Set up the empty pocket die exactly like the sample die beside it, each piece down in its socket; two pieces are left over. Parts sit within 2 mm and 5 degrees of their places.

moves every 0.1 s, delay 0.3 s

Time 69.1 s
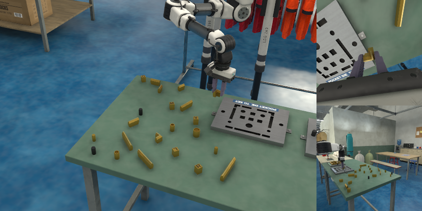C536 R570716572499600500415499553027e517651645

R520522500500494500500
R509518500
R503512500
R500506500
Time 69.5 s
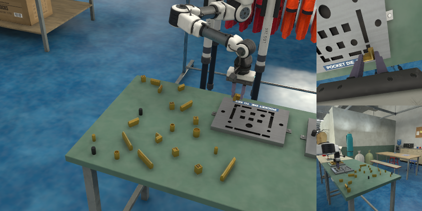C536 R586723572500600500407500537027e522655636

hold
hold
hold
R499500499
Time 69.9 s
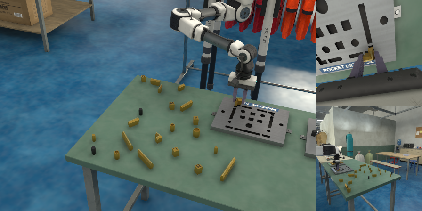C536 R587726572500600500407500537027e522657635

R499502499
R499504499
R500505499
R500504499
R500504500
R500504500
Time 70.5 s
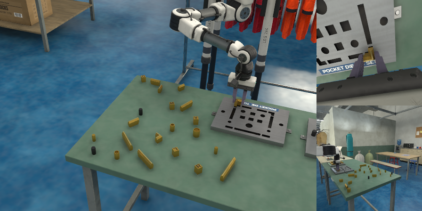C536 R587727572500600500407500537027e522658635

R500505500
R500504500
hold
hold
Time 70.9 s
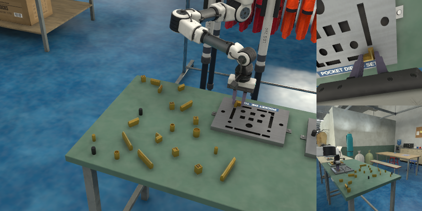C536 R587729572500600500407500537027e522659635

R500500500
hold
hold
hold
R500500500500500500510
R500500500500500500507
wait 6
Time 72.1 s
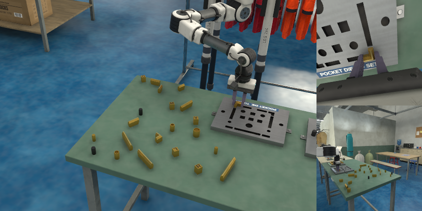C536 R587730572499600500407500537027e522659635

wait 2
R500493500
R498484501500500499497
R490476507499502499500
R478474514500505500500
